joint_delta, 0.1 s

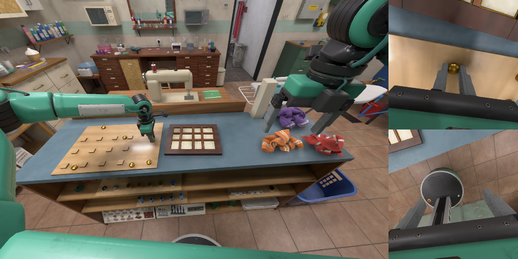R joints 120 54 -83 126 -56 104 -103, 385 -218 315, 0 0 -100, 0 -100 0, 110. L joints 102 46 -116 102 -85 72 -29, 587 257 24, 0 0 -100, -99 -15 0, 21. Torso joints 595. Base. Camera 137 5 531, 72 5 -69, 6 -100 0

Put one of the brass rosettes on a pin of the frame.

R500500500501500500500500 L514503509504511517499479 B500500500
